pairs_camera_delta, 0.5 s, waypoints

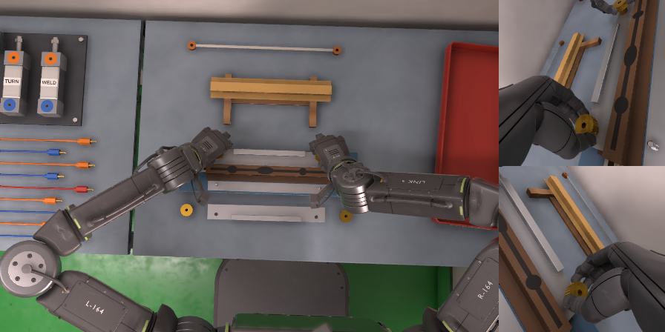R 157 -20 1181, 1 12 99, -34 -93 12, 17, tips 17 25 104, 21 53 105, 4 56 105, -8 35 47, -18 35 43. L -70 -27 1183, -1 13 99, -71 69 -9, 19, tips 10 -24 104, 16 -57 105, 3 -56 104, -8 -36 47, -18 -35 43. Base. Camera 1240, 0 -11 -99

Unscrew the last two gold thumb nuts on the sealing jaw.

R: position x=+2 y=-2 z=+0 rotation rx=+0.1 ry=-6.2 rz=-51.1 grip=-12 thumb thumb_x=-4 thumb_y=+7 thumb_z=-1 index index_x=-2 index_y=-1 index_z=+0 middle middle_x=+1 middle_y=-2 middle_z=-1 ring ring_x=+0 ring_y=-1 ring_z=+7 little little_x=+1 little_y=-2 little_z=+7 | L: position x=+1 y=-3 z=-1 rotation rx=+1.0 ry=-5.3 rz=-51.2 grip=-13 thumb thumb_x=+3 thumb_y=-12 thumb_z=-3 index index_x=+2 index_y=+7 index_z=-2 middle middle_x=+3 middle_y=+4 middle_z=-1 ring ring_x=+0 ring_y=+0 ring_z=+0 little little_x=+0 little_y=+0 little_z=+0 | base forward=+0 left=+0 turn_left=+0.0
